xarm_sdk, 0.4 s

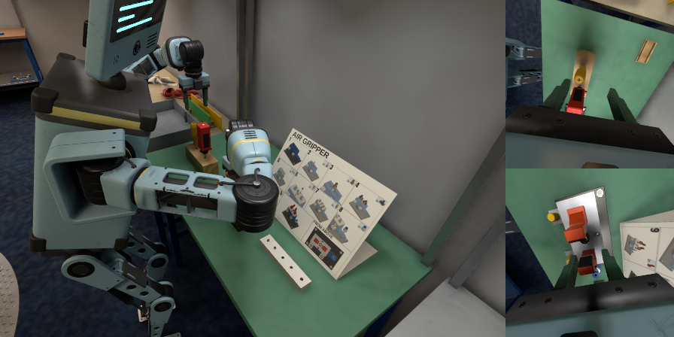R 408 -117 972, -1 1 -100, 98 21 -1, 44. L 346 259 1116, 0 0 -100, 98 21 0, 69. Base. Camera 165 -822 1578, 31 75 -58, 93 -36 3
right.set_servo_cartesian([408.3, -117.2, 972.1, -179.5, -0.7, 102.1])
right.set_gripper_position(337)
left.set_servo_cartesian([346.4, 258.7, 1115.7, -179.8, 0.1, 102.1])
left.set_gripper_position(537)
base.move(0.0, 0.0, 0.0)

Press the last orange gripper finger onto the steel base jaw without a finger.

right.set_servo_cartesian([408.3, -116.3, 1019.6, -179.5, -0.7, 102.1])
left.set_servo_cartesian([346.4, 258.7, 1115.6, -179.8, 0.0, 102.3])
base.move(-0.1, -0.1, 0.0)
